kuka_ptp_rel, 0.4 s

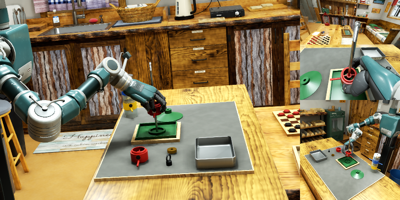R joints 53 37 -61 113 -153 78 -81, 581 -21 119, 21 46 -86, 91 -41 0, 49, tips 15 15 124, 24 78 125, 6 79 125, -10 42 56, -22 42 51. Torso joints 729. Base. Camera 790 -1610 644, -13 95 -30, 99 11 -10

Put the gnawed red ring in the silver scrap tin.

PTP_REL {A1 8.38, A2 -1.13, A3 3.69, A4 1.66, A5 8.54, A6 8.18, A7 -1.57}
GRIP(34.6)
